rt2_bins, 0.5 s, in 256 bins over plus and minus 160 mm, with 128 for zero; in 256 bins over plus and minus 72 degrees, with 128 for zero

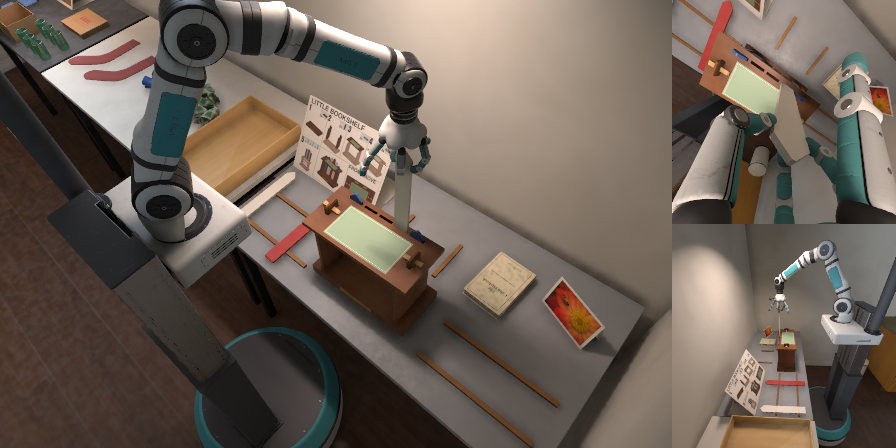R 510 -274 547, -1 1 -100, -32 -95 -1, 35, tips 0 -28 146, 97 -31 142, 18 25 146, -10 14 143, -88 -29 145. Base. Camera -127 -747 1365, 39 46 -79, 67 -73 -9

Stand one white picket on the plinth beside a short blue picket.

0 129 128 71 128 128 128 224 128 128 128 128 128 128 127 129 128 128 128 128 128 128 128 128 128 128
